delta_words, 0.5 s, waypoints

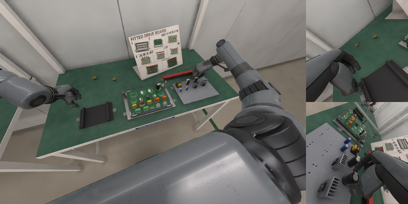R 327 532 582, -5 98 17, -99 -3 -11, 20, tips 17 21 123, 26 71 125, 6 43 75, -13 40 66. L -387 429 291, 0 100 0, 31 1 -95, 35, tips 17 -21 124, 26 -72 125, 6 -72 125, -13 -40 66. Base. Head -21 56. Camera 578, 0 83 56, 100 0 0

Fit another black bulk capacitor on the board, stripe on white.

R down 6 tipaway 0 close 8t500505500i499494500m500500500r500500500 L right 0t500499500i500501500m500501500r500500500 B500500500 E500500
